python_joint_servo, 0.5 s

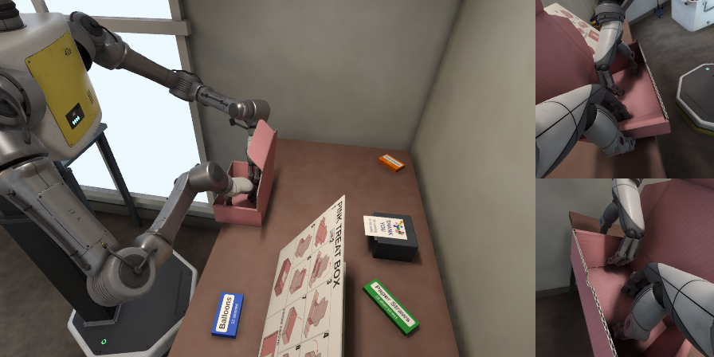R joints 29 30 -68 109 10 -61 60, 513 0 798, -4 13 -99, 90 44 2, 57, tips 13 15 133, 25 88 135, 6 89 134, -11 89 131. L joints 36 36 -46 99 70 -75 -35, 558 130 819, -9 15 -98, -4 99 15, 36, tips 15 -27 134, 25 -77 135, 7 -82 135, -11 -86 131. Torso joints 797. Base. Camera 553 -761 1551, 5 76 -65, 100 -8 -1
right.servo_j([0.509, 0.528, -1.193, 1.909, 0.175, -1.062, 1.039])
right.gripper.move(0.057)
right.move_thumb(0.013, 0.015, 0.133)
right.move_index(0.025, 0.088, 0.135)
right.move_middle(0.006, 0.089, 0.134)
right.move_ring(-0.011, 0.089, 0.131)
left.servo_j([0.622, 0.623, -0.804, 1.721, 1.223, -1.311, -0.606])
left.gripper.move(0.036)
left.move_thumb(0.015, -0.027, 0.134)
left.move_index(0.025, -0.077, 0.135)
left.move_middle(0.007, -0.082, 0.135)
left.move_ring(-0.011, -0.086, 0.131)
torso.move(0.797)
base.move(0.000, 0.000, 0.000)

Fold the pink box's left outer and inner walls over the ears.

right.servo_j([0.491, 0.525, -1.199, 1.879, 0.163, -1.024, 1.038])
right.gripper.move(0.059)
right.move_thumb(0.013, 0.014, 0.134)
right.move_middle(0.007, 0.089, 0.135)
left.servo_j([0.630, 0.620, -0.804, 1.700, 1.245, -1.307, -0.657])
left.gripper.move(0.032)
left.move_thumb(0.015, -0.030, 0.133)
left.move_index(0.024, -0.076, 0.135)
left.move_middle(0.007, -0.079, 0.135)
left.move_ring(-0.011, -0.084, 0.131)
torso.move(0.796)
